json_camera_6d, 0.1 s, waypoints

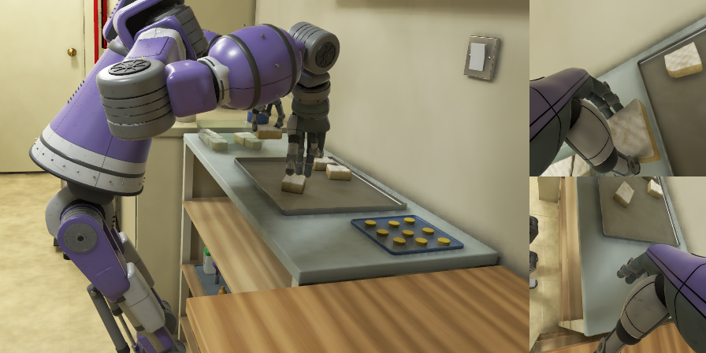R 58 -13 970, -14 99 4, 25 0 97, 96, tips 15 -12 123, 23 106 124, 6 106 125, -10 40 66. L 8 -153 1669, -7 95 29, -87 9 -48, 61, tips 15 -5 124, 24 -82 125, 6 -80 125, -10 -43 55. Base. Camera 441, 7 -95 -29
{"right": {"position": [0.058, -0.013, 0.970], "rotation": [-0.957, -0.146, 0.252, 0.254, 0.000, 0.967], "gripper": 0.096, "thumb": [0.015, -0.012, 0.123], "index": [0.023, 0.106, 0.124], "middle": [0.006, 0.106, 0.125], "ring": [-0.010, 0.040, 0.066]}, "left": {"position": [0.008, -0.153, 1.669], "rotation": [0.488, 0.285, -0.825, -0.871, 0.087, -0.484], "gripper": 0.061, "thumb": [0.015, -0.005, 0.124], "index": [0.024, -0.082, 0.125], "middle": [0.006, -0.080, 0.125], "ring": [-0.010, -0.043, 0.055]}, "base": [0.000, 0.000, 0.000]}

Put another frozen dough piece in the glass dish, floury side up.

{"right": {"position": [0.058, -0.014, 0.970], "rotation": [-0.956, -0.145, 0.255, 0.258, 0.000, 0.966], "gripper": 0.096, "thumb": [0.015, -0.012, 0.123], "index": [0.023, 0.106, 0.124], "middle": [0.005, 0.106, 0.125], "ring": [-0.010, 0.040, 0.066]}, "left": {"position": [-0.053, -0.175, 1.730], "rotation": [0.560, 0.276, -0.781, -0.825, 0.104, -0.555], "gripper": 0.047, "thumb": [0.016, -0.019, 0.124], "index": [0.023, -0.076, 0.125], "middle": [0.007, -0.074, 0.124], "ring": [-0.010, -0.043, 0.055]}, "base": [0.000, 0.000, 0.000]}
